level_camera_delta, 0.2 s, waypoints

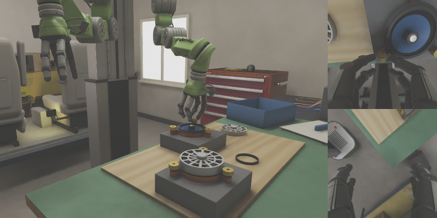R -273 67 658, 13 99 -9, 17 -11 -98, 126, tips 18 -74 147, 18 74 147, -18 74 147, -18 -74 147. L 110 248 927, -11 98 14, -77 0 -64, 28, tips 18 22 147, 18 -22 147, -18 -22 146, -18 22 146. Base. Camera 351, 0 23 97, 100 -1 0

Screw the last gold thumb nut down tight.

R500500500500499500500r500500500 L500505501500502500489t500495500i500506500m500504500r500496500 B501499500
